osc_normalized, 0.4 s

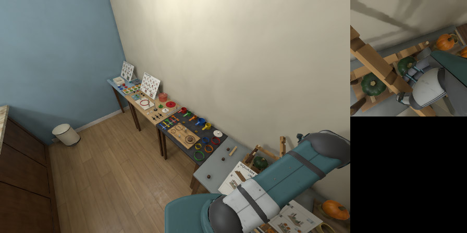R 332 -570 314, 34 38 -86, -32 -81 -49, 19, tips 15 28 124, 24 62 125, 7 61 126. Base. Camera 23 166 1033, 73 -6 -68, -8 -100 0

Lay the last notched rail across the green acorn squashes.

[-0.038, -0.002, -0.030, -0.127, 0.065, 0.427, 0.92, 0.000, 0.000, 0.000, 0.000, 0.000, 0.000, 0.000, 0.000, 0.000, 0.000, 0.000, 0.000]
